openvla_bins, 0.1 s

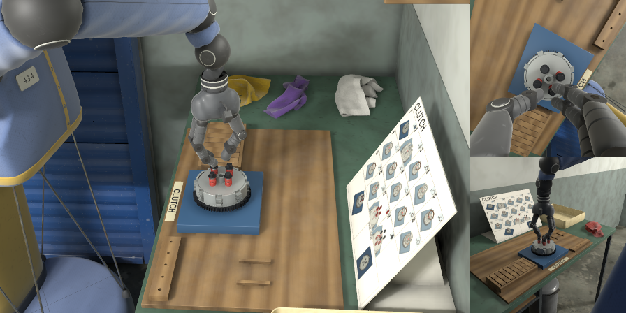R -39 -5 1558, 3 83 55, -95 20 -24, 12, tips 0 -18 177, 15 17 178, -15 17 178. Base. Camera 1805, -3 -83 -56

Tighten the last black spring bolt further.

126 128 129 126 96 107 20 128 128 128 128 128 128 128 128 128 128 128 128
